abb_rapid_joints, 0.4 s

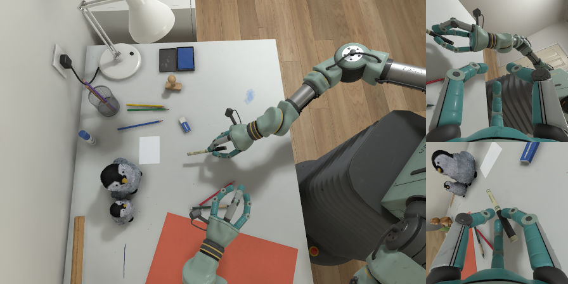R joints 73 -4 -101 76 40 -39 -113, 551 267 68, 46 67 -58, -32 -48 -82, 15, tips 0 -13 147, 13 10 148, -12 11 148. L joints -6 62 12 95 -65 93 -109, 390 349 207, 25 -96 -14, 3 -13 99, 38, tips 0 28 147, 23 -14 146, -23 -13 146. Torso joints 307. Camera 391 480 962, 19 -24 -95, -75 -66 2
T_ROB_R: MoveAbsJ [72.7,-4.4,-101.3,76.4,40.5,-39.2,-113.1], vmax, fine, tool0;
T_ROB_R: g_MoveTo 14.8;
T_ROB_R: Set_thumb [0.0,-12.9,146.5];
T_ROB_R: Set_index [13.0,10.1,147.9];
T_ROB_R: Set_middle [-12.3,11.4,147.6];
T_ROB_L: MoveAbsJ [-6.4,61.6,12.5,95.5,-65.2,92.7,-108.7], vmax, fine, tool0;
T_ROB_L: g_MoveTo 38.0;
T_ROB_L: Set_thumb [0.0,27.7,146.9];
T_ROB_L: Set_index [23.0,-13.7,146.4];
T_ROB_L: Set_middle [-22.9,-13.4,146.3];
Set_torso [306.9];

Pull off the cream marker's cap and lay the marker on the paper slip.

T_ROB_R: MoveAbsJ [87.7,6.7,-116.9,89.1,48.5,-10.5,-131.9], vmax, fine, tool0;
T_ROB_R: g_MoveTo 0.2;
T_ROB_R: Set_thumb [0.0,-12.8,146.5];
T_ROB_R: Set_index [4.7,5.3,143.5];
T_ROB_R: Set_middle [-5.5,4.5,143.4];
T_ROB_L: MoveAbsJ [-3.3,57.5,7.2,99.1,-67.6,86.0,-104.5], vmax, fine, tool0;
T_ROB_L: g_MoveTo 39.1;
T_ROB_L: Set_thumb [0.0,27.6,146.5];
T_ROB_L: Set_index [23.6,-14.3,146.6];
T_ROB_L: Set_middle [-23.6,-13.9,146.6];
